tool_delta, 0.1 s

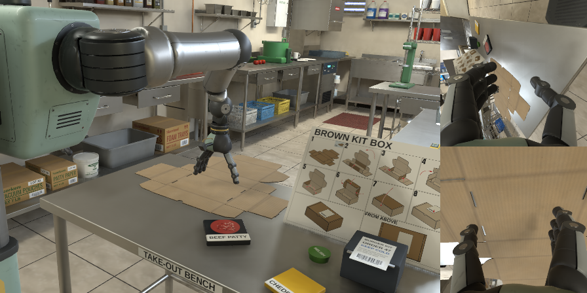R 13 488 1258, -1 100 0, -83 0 55, 126, tips 0 -75 145, 23 74 147, 0 74 147, -23 74 147. L -445 379 1190, 69 62 -38, -55 79 29, 59, tips 0 40 145, 23 -37 146, 0 -37 147, -23 -37 147. Base. Camera 546, 1 30 96, 100 -5 0

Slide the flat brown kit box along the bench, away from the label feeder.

R498501532499499501500m500500500r500500500 L501500500500500500501t500501500i500499500m500499500r500499500 B500500500
